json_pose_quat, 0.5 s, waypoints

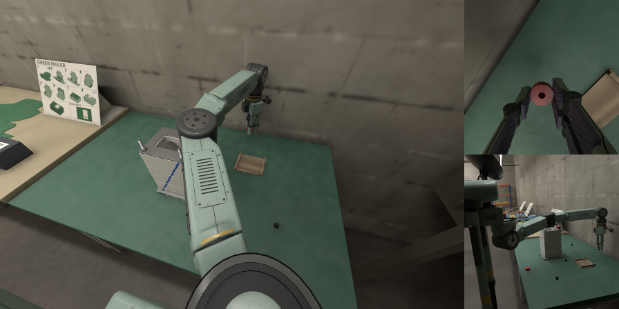R 880 121 94, 1 1 -100, -79 -61 -1, 30. Base. Camera 234 23 571, 67 20 -71, 28 -96 0
{"arm": {"position": [0.880, 0.121, 0.094], "rotation": [0.005, -0.898, 0.440, -0.003], "gripper": 0.030}, "base": [0.000, 0.000, 0.000]}

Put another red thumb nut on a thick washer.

{"arm": {"position": [0.823, 0.141, 0.184], "rotation": [0.003, -0.997, 0.078, -0.001], "gripper": 0.000}}
